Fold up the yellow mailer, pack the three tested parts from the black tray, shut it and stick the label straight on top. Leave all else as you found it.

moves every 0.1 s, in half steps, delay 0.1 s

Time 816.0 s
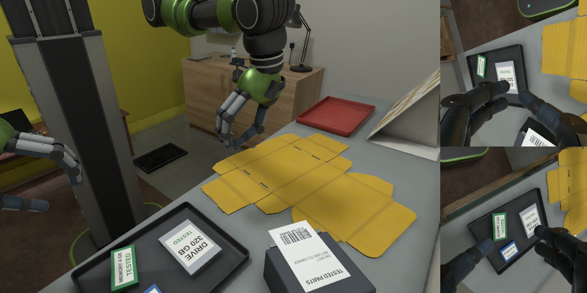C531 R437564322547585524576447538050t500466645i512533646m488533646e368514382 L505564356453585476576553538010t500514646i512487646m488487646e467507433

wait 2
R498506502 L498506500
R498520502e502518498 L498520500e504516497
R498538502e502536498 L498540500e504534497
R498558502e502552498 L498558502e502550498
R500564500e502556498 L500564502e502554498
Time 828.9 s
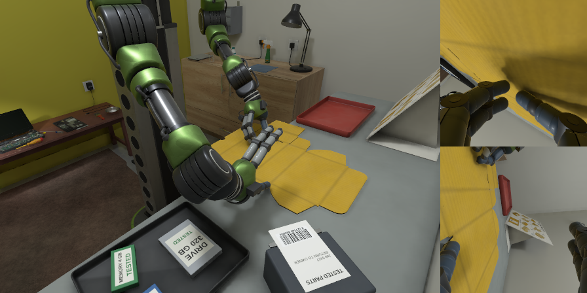C531 R527587370566509575506400507126t500424645i512574647m488574647e452519391 L529605427495559420583547530007t500511644i512487646m488487646e493526540

R461482448489496509500 L505516483t500517505
R458490445489498509500 L509516473
R459496447489498509500 L511516464t500518505
R470500459 L509516473t500519505
hold
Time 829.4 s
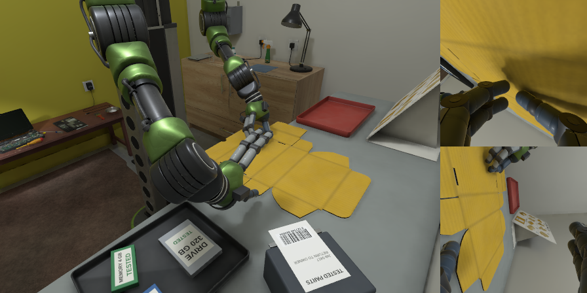C531 R519584361564518575511402514126t500424645i512574647m488574647e449519389 L530605423495559420583547530007t500511644i512487646m488487646e494527537

Lt500520506
Lt500521506
hold
Lt500522506
hold
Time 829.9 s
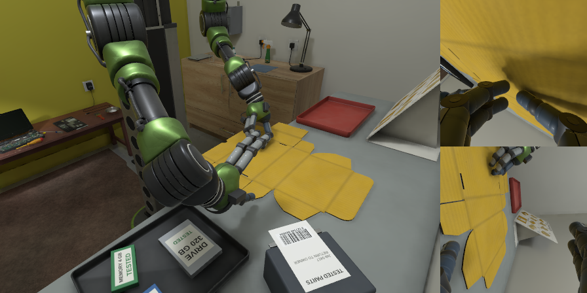C531 R518584359563519575512402514126t500424645i512574647m488574647e449518388 L530605422495559420583547530008t500512645i512487646m488487646e494528535

Lt500523505
R504506498
Lt500523505
Lt500524505
hold
Lt500525505
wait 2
L501502499t500526505
L501486499
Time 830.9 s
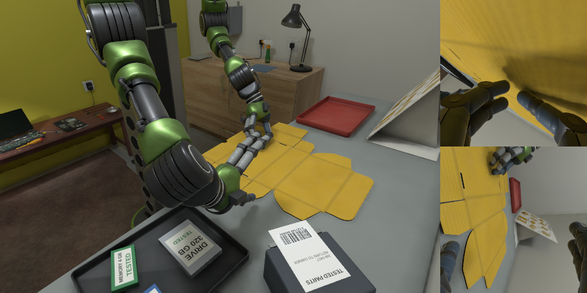C531 R518584359563519575512402514126t500424645i512574647m488574647e449518387 L530605422495559420583547530009t500513645i512487646m488487646e494528536

L503476500t500525505
R503504500 L494474503503500503500t500519503
R501508501501500499500 L464478510510496509500t500510501
R501512501504500496500 L427486517521494516500t500501500
R501516501508500494500 L405504527523494519500t500484497
